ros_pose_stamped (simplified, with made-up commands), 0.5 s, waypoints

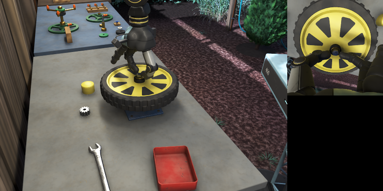R 608 -26 135, -1 0 -100, 70 -72 0, 24, tips 0 -25 158, 30 125 157, 0 22 160, -30 124 157. Camera 497 767 563, 10 -83 -54, -99 -12 0
pose: {position: {x: 0.6084, y: -0.0256, z: 0.1350}, orientation: {x: -0.927, y: -0.376, z: 0.003, w: 0.001}}
gripper: {position: 0.0236}
thumb: {thumb_x: 0.0000, thumb_y: -0.0248, thumb_z: 0.1580}
index: {index_x: 0.0303, index_y: 0.1246, index_z: 0.1569}
middle: {middle_x: 0.0000, middle_y: 0.0221, middle_z: 0.1600}
ring: {ring_x: -0.0303, ring_y: 0.1245, ring_z: 0.1572}

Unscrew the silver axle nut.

pose: {position: {x: 0.6085, y: -0.0253, z: 0.1358}, orientation: {x: -0.995, y: 0.104, z: 0.003, w: -0.002}}
gripper: {position: 0.0234}
thumb: {thumb_x: 0.0000, thumb_y: -0.0248, thumb_z: 0.1581}
index: {index_x: 0.0303, index_y: 0.1234, index_z: 0.1578}
middle: {middle_x: 0.0000, middle_y: 0.0218, middle_z: 0.1600}
ring: {ring_x: -0.0303, ring_y: 0.1239, ring_z: 0.1578}
